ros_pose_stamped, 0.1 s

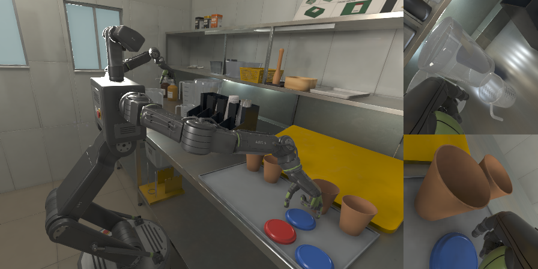R 412 -722 44, -16 -8 -98, 45 -89 0, 55, tips 15 -1 124, 15 95 125, 6 43 74, -10 40 66, -22 39 59. L 487 450 297, 3 17 -99, -100 9 -1, 69, tips 15 12 123, 15 -101 125, 6 -43 74, -9 -41 66, -21 -39 59. Base. Camera -211 -995 512, 54 76 -36, 83 -56 6
right_pose: {position: {x: 0.4120, y: -0.7222, z: 0.0443}, orientation: {x: 0.969, y: 0.232, z: -0.086, w: 0.020}}
right_gripper: {position: 0.0554}
right_thumb: {thumb_x: 0.0150, thumb_y: -0.0012, thumb_z: 0.1242}
right_index: {index_x: 0.0146, index_y: 0.0951, index_z: 0.1250}
right_middle: {middle_x: 0.0062, middle_y: 0.0434, middle_z: 0.0741}
right_ring: {ring_x: -0.0098, ring_y: 0.0397, ring_z: 0.0656}
right_little: {little_x: -0.0216, little_y: 0.0388, little_z: 0.0593}
left_pose: {position: {x: 0.4872, y: 0.4496, z: 0.2973}, orientation: {x: -0.672, y: 0.736, z: 0.054, w: 0.067}}
left_gripper: {position: 0.0689}
left_thumb: {thumb_x: 0.0152, thumb_y: 0.0118, thumb_z: 0.1231}
left_index: {index_x: 0.0151, index_y: -0.1008, index_z: 0.1252}
left_middle: {middle_x: 0.0060, middle_y: -0.0434, middle_z: 0.0739}
left_ring: {ring_x: -0.0094, ring_y: -0.0406, ring_z: 0.0657}
left_little: {little_x: -0.0213, little_y: -0.0389, little_z: 0.0592}
base: {forward: 0.0000, left: 0.0000, turn_left: 0.000}

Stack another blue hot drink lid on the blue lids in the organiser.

right_pose: {position: {x: 0.4096, y: -0.7244, z: 0.0388}, orientation: {x: 0.969, y: 0.232, z: -0.087, w: 0.022}}
right_gripper: {position: 0.0549}
right_thumb: {thumb_x: 0.0149, thumb_y: -0.0012, thumb_z: 0.1242}
right_middle: {middle_x: 0.0062, middle_y: 0.0434, middle_z: 0.0744}
right_ring: {ring_x: -0.0098, ring_y: 0.0399, ring_z: 0.0659}
right_little: {little_x: -0.0214, little_y: 0.0388, little_z: 0.0594}
left_pose: {position: {x: 0.4872, y: 0.4494, z: 0.2974}, orientation: {x: -0.672, y: 0.736, z: 0.054, w: 0.067}}
left_gripper: {position: 0.0691}
left_thumb: {thumb_x: 0.0151, thumb_y: 0.0120, thumb_z: 0.1235}
left_index: {index_x: 0.0150, index_y: -0.1050, index_z: 0.1235}
left_middle: {middle_x: 0.0060, middle_y: -0.0437, middle_z: 0.0737}
left_ring: {ring_x: -0.0095, ring_y: -0.0398, ring_z: 0.0652}
left_little: {little_x: -0.0207, little_y: -0.0391, little_z: 0.0587}
base: {forward: 0.0000, left: 0.0002, turn_left: 0.000}
